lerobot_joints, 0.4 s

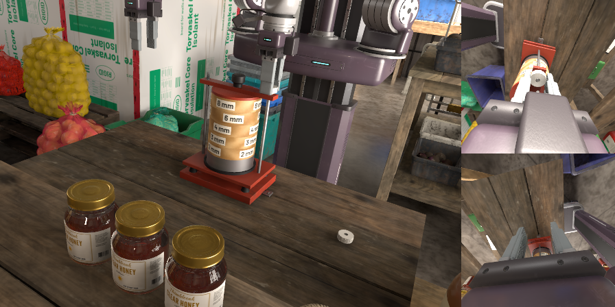R joints 39 10 21 116 0 33 -129, 303 -389 1057, 0 0 -100, -100 0 0, 50. L joints -31 2 43 100 1 35 123, 337 18 1031, -1 0 -100, 100 4 -1, 31. Torso joints 790. Base. Camera 1095 343 1241, -80 -43 -42, -51 86 9
{"right_j1.pos": 39.2, "right_j2.pos": 9.6, "right_j3.pos": 20.9, "right_j4.pos": 116.4, "right_j5.pos": -0.2, "right_j6.pos": 33.3, "right_j7.pos": -128.9, "right_grip.pos": 53, "left_j1.pos": -31.3, "left_j2.pos": 2.3, "left_j3.pos": 43.1, "left_j4.pos": 100.2, "left_j5.pos": 0.6, "left_j6.pos": 34.7, "left_j7.pos": 122.8, "left_grip.pos": 33, "t1.pos": 790.0, "forward.pos": 0.0, "left.pos": 0.0, "turn_left.pos": 0.0}

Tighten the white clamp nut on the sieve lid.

{"right_j1.pos": 39.1, "right_j2.pos": 9.7, "right_j3.pos": 20.9, "right_j4.pos": 116.3, "right_j5.pos": -0.2, "right_j6.pos": 33.3, "right_j7.pos": -128.8, "right_grip.pos": 53, "left_j1.pos": -31.0, "left_j2.pos": 2.5, "left_j3.pos": 42.8, "left_j4.pos": 100.4, "left_j5.pos": 1.0, "left_j6.pos": 34.5, "left_j7.pos": 67.4, "left_grip.pos": 1, "t1.pos": 790.0, "forward.pos": 0.1, "left.pos": 0.0, "turn_left.pos": 0.0}
